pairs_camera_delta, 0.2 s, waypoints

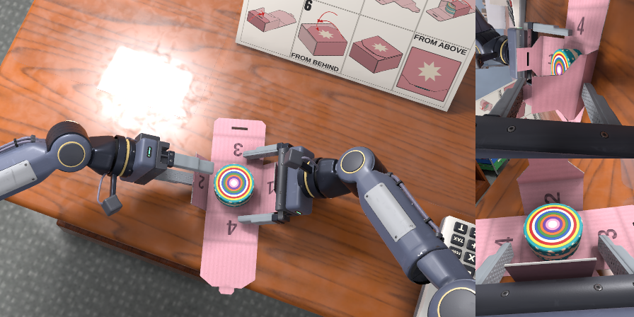R 20 51 1331, -82 12 56, 8 -95 31, 110. L -70 25 1280, 90 20 39, -43 26 86, 72. Base. Camera 1294, 0 -32 -95

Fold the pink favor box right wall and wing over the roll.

R: position x=+1 y=+2 z=+4 rotation rx=-0.3 ry=+0.6 rz=-0.1 grip=+1 | L: position x=+0 y=+0 z=+0 grip=-3 | base forward=+0 left=+0 turn_left=+0.0
